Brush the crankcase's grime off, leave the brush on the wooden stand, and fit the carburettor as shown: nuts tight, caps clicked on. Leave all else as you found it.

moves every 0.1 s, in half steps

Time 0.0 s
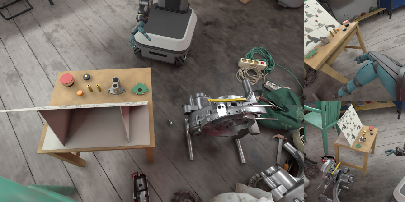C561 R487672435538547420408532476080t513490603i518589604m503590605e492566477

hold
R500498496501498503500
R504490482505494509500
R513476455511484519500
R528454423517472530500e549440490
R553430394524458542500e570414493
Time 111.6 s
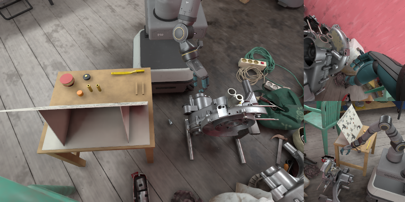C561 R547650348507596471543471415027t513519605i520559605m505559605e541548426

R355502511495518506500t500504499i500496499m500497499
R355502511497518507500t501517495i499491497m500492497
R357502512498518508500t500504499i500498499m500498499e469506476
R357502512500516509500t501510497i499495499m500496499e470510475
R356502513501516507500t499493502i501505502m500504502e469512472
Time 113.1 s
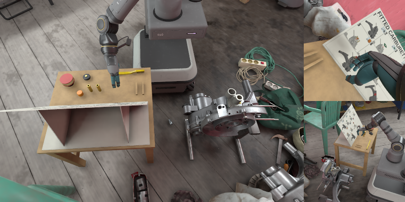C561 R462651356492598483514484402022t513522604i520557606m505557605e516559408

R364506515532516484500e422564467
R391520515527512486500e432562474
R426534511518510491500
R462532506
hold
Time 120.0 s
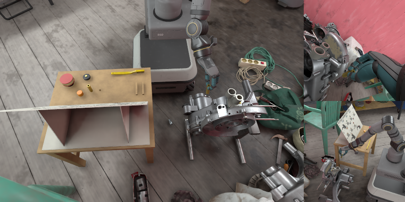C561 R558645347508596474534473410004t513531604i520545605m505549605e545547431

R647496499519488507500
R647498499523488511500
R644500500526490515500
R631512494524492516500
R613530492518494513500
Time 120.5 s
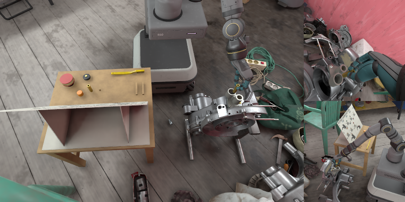C561 R589646347501600490543491410004t513531604i520545605m505549605e548551427

R578546490512496508500
R546554491
R520542494
R508526497
hold
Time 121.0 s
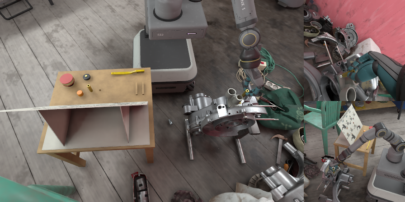C561 R599654346498600496545497411004t513531604i520545605m505549605e553558421

hold
hold
hold
Ri499497499m499493497
hold
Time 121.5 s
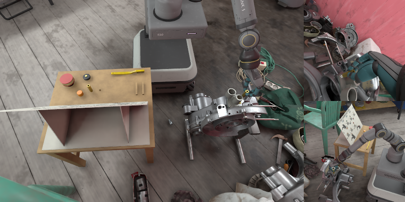C561 R599655346498600495545497411004t513531604i520545605m505549605e554558421

R498500499502500501500
R498504499
R498506499
hold
R499506502
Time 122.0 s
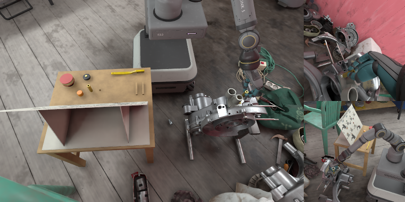C561 R599656345498600496545498411004t513531604i520546605m504549605e554559420

R499506502499500502500
hold
R498504499
R498504499500500500500
hold
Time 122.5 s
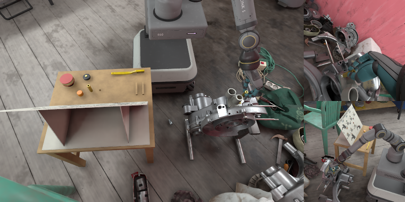C561 R599656345497600495545497411003t513531604i520545605m504549605e555559420

hold
hold
R499498502498500499500
R499494502499500497500
hold
hold
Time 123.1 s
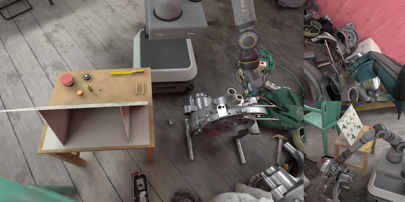C561 R599656346498600495545497411003t513531604i520545605m504549605e555559421

R500500500498500499500t499509497
R499504502
R499506502
R498506499
R498504499
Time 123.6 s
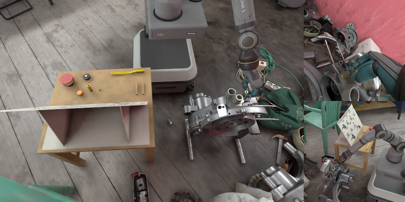C561 R600656346498600494545496411003t513531604i520545605m504549605e556559422

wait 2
Rt499507498i500498499m500494497
Rt500502499i500499500m500498499
Rt500499500i500501500m500501500
Rt500499500i500502500m500501500
Rt500498500i500502500m500502500
Rt500498500i500503500m500502500
Rt500495500i500507500m500505500
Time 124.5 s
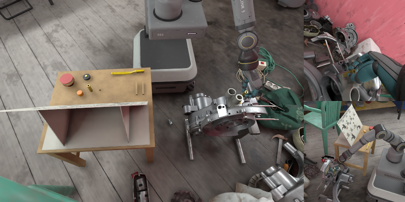C561 R599657346498600494545496411008t513529604i520548605m504552605e556559421

Ri500508500
Ri500505500m501502500
hold
R498494499
R496480500
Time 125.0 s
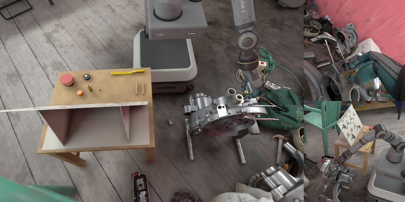C561 R599657346498600494545496411017t513525604i520554605m505555605e556559421

R491462505
R483456507
R479460512
R481472511
hold
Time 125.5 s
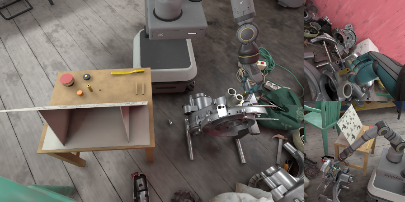C561 R597650347498600494545495411017t513525604i520554605m505555605e551555424

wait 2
R498498499
hold
R494498499t500497500i500502500m500502500
R470500499495506496500
R437502497491514491500
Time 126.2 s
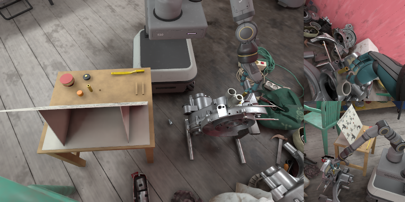C561 R595649348498600494545495411020t513523604i520556605m505556605e551554424

R402502496485524486500
R373502493480532482500
R356498491475536482500e546504548
R348496490475538482500e537508533
R346496493479538488500e525510517
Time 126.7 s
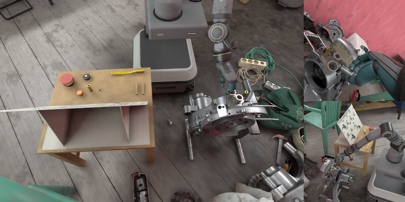C561 R572650346507598481525480405022t513522604i520556605m505557605e557553433

R345498495483540490500
R344500497487540494500
R344500497489540495500
R345500499493540497500
R346502502494540499500e488508470
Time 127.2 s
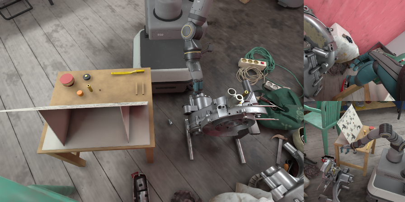C561 R542650345506595470498470405022t513522604i520556605m505557605e557554431

R347502505497540501500e487510467
R348502507499540502500e484512464
R348502507500540500500e476510462
R349502510500540500500e471512459
R348502512500540500500e465512457
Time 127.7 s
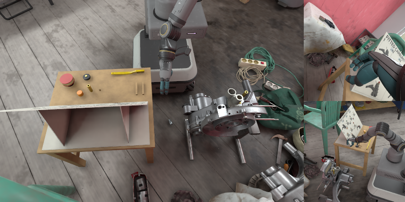C561 R513650346498595469473469409022t513522604i520556605m505557605e553555423

R349502515502540501500e462512455
R348502516502540501500e455512454
R348502516504540500500e448510455
R347500518505540498500e437508459
R348500521508540497500e429506464
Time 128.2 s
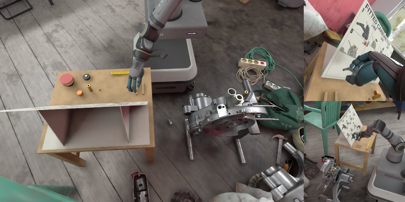C561 R483651349490596472450471419022t513522604i520556605m505557605e543557415

R347500523512538494500e416502471
R348502525515538492500e401496480
R348502527519540487500
R352502527523540484500
R364500526523536484500
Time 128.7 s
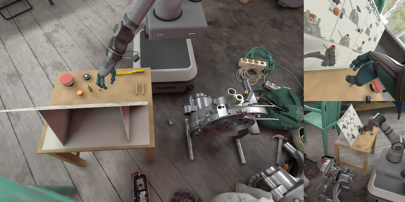C561 R454652354491599486428484432022t513522604i520556605m505557605e522556411

R374494522520530485500
R387492519517526488500
R408504516513522491500
R435520511509516491500
R463526509505510494500
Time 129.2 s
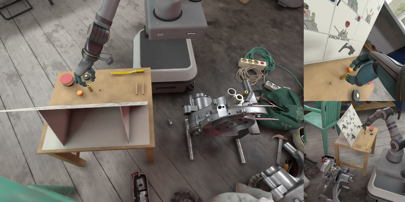C561 R434654358498600499417498445022t513522604i520556605m505557605e495557420

hold
hold
hold
hold
hold
R501514498
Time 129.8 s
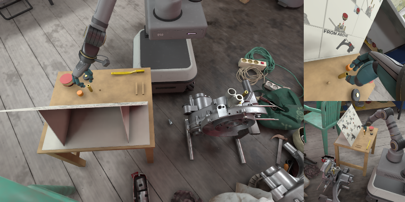C561 R432656359500600500416500446022t513522604i520556605m505557605e492558420

R501526498
R500536500
R500534500
R500524500
hold
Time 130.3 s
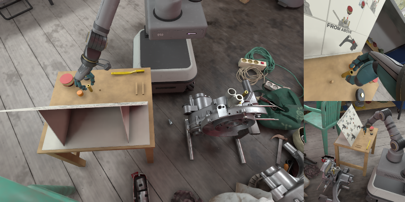C561 R432662358500600500416500446022t513522604i520556605m505557605e493561416

hold
hold
hold
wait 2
Rt500504500i500495500m500495500
R500500500
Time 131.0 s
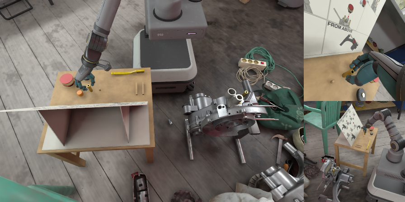C561 R432662358500600500416500446018t513523604i520554605m505555605e493562415

Rm500495500
Rt500503501i500495500m500495500
Rt500503501i500495500m500495500
Rt500503500i500495500m500495500
Rt500506500i499495500m500495500
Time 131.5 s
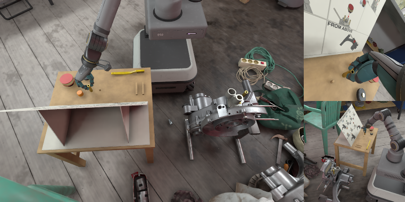C561 R432662358500600500416500446008t513527605i521547606m505548606e493562415

Rt500501500i499495500m500499500
Rt500504499i499499499m500498499
Rt500508497i499497498m500496497
Rt501512496i499497498m500495497
Rt501509497m500496498
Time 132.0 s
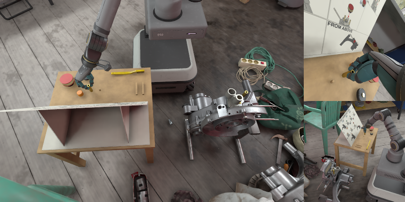C561 R432662358500600500416500446005t513529604i520546605m506548605e493562415

hold
Rt500507498m499495498
hold
hold
R500482500
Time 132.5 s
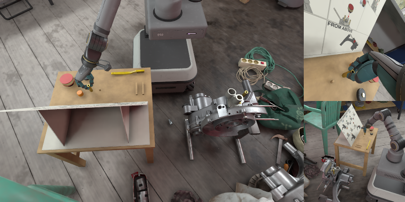C561 R432662358500600500416500446005t513529604i520546605m505548605e493562415

R500464500
R500450500
R500448500
R500462500
R500478500
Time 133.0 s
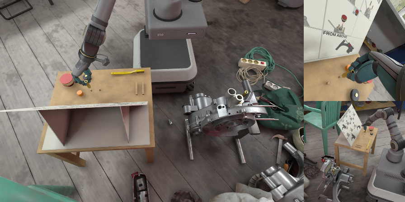C561 R432654358500600500416500446005t513529604i520546605m505547605e492558420

hold
hold
hold
hold
R512474499499496502500
R524454496496492505500
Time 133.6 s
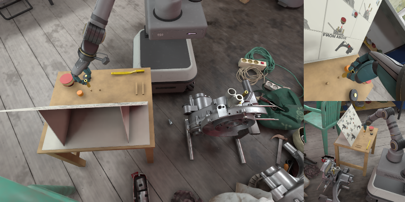C561 R432652358500600499416499446005t513529604i520546605m505547605e493557421

R545452493491484509500
R565468489488476512500
R579484487485472513500
R598492485482466514500e634492455
R618492481479458517500
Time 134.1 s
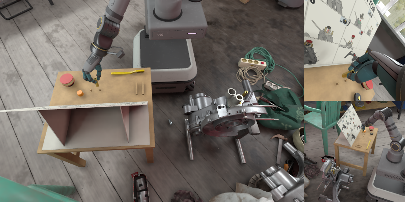C561 R446648356493599490427488432005t513529604i520546605m505547605e508552419

R633488477477452520500
R640486476477448520500t499508497i500498499
R644490476481446517500t499509497i500497499
R646494477486444515500t499510497m500494497
R649496476490444511500t500510497i499497499e558492523
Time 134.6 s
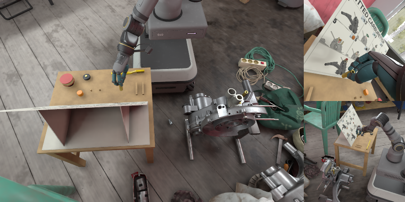C561 R474646351488596473457471414005t512529604i520545605m505548606e530552417

R649498476494444508500
R651500477497444507500
R650500478497446505500
R650498478500444504500
R649498480500444504500t500508497e522492524
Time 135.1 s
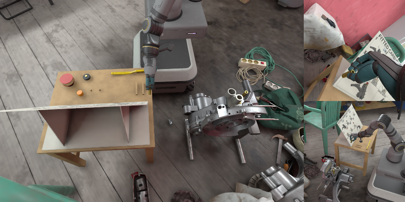C561 R503646346494595468493468406005t512529604i520546605m505548605e538549422

R649498480500444504500t500509497e521494521
R651498481502444505500e521498517
R651496481503444504500t500507498i500498500m500495498e518498513
R651496481505444504500t500509497i500498499m500494497
R651496481506444505500t500510497i499497499
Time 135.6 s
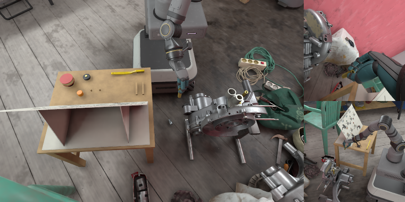C561 R533645342503595469529470409005t512529604i520545605m506548606e542549426

R650498483510446507500m499493497
R650496483514446509500
R650496483517444510500t501510497e517514488
R651496481521444512500e523522480
R653496482527444513500e537534473
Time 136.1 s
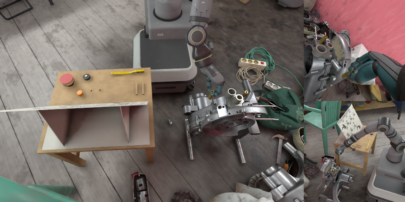C561 R563645339506598481563482424005t512529604i520546605m505548606e545551424

R645504480528448516500
R631522480526456515500
R602542482521468512500t500508498i500498499m500494497
R565558484t500509498i500497499m500493497
R536554490t500510497
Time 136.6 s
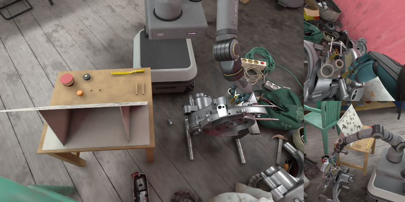C561 R584651336500600497580498440005t512529604i520545605m505548606e554562417

R513536495502496501500
Rt500508497i499498499
R500506500t500506498i499499499m500494497
hold
hold
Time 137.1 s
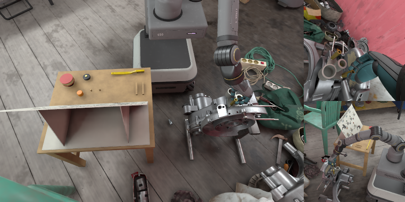C561 R586655336500600497581498441005t512528604i520546605m506548606e555565415

Ri500499500
R498500499497500501500
R497502501491500500500
R497502501489500499500
hold
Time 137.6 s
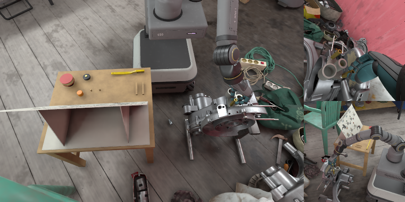C561 R586655336500600494581496441006t512528604i520546605m506548606e555564415

R497500501
hold
hold
hold
R500498500503500499500
R500500500505500498500
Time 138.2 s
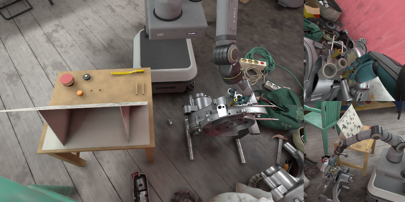C561 R585655336500600493581495441006t512528604i520546605m506548606e555564415

R500502500
R498504499
R498504499501500498500
R500506500
hold
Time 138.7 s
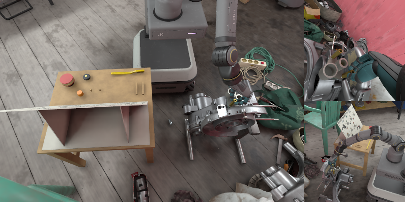C561 R585656336501600495581496441006t512528604i520546605m506547605e555565415

hold
Rt501508498
hold
Rt501509497m499494497
Rt501510497i500498499
Rt501508498m499495498
Rt500502499i500499500m500498499
Rt500499500i500501500m501501500
Rt500498500i500502500m501502500
Rt500498500i500503500m500502500
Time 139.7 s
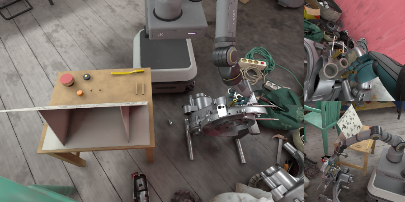C561 R586656336502600495581496441009t513526604i520546605m506549605e555565414

Rt500498500i500504500m500503500
Rt500496500i500507501m500506500
Rt500497500m500505500
Rt500499500i500505500
hold
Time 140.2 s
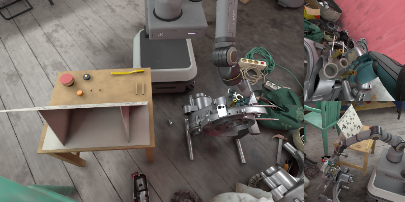C561 R586656336502600495581496441018t512523604i520554605m506555605e555565414

R497496501
R495480502
R491466505
R483458507
R479462512
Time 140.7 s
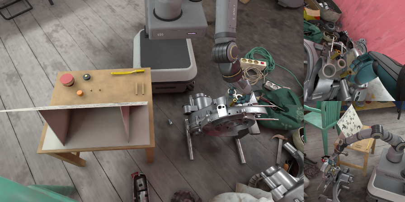C561 R584652336502600494581495441018t513523604i520555605m506555605e554563416

R480474510
hold
R495494502
hold
hold
Ri500501501
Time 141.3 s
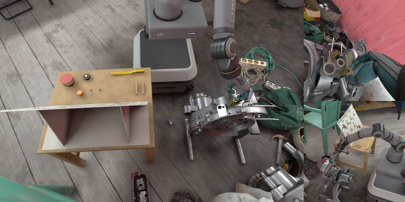C561 R582649338502600495581496441018t513523604i520555605m506555605e553560418

Rt512505500i501510502m500504501
Rt532519493i502531499m500524504
Rt542535481i502551487m499551497
Rt532546468i501553476m498561485
Rt504549462i500534480m498550477
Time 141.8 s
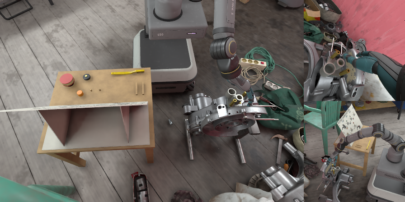C561 R582649338502600495581496441036t559561583i523610592m505611601e553560418

Rt491534473i500516486
Rt492516487i499503498m499508493
Rt497503498i497491508m499493505
Rt498489507i492466521m499462518
Rt490476511i493441522m500425504
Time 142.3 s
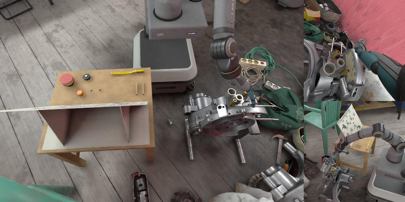C561 R582649338502600495581496441008t548581569i517599599m503604602e553560418

Rt480465507i496435511m502422472
Rt473462497i499455501m502449458
Ri499479497m502482467
Rt488486496i500494499
Rt495495498i500499500
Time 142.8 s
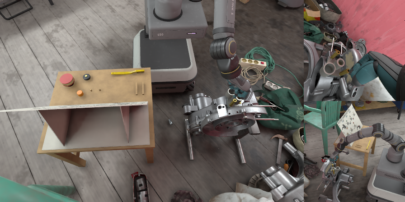C561 R582649338502600495581496441000t520539570i514543606m505537563e553560418

Rt498499498i500497499
R504500497496504494500t499499499i500498499
R510502494493506488500t499499499i500498499
R518504491489510481500t498499499
R524506487487514476500
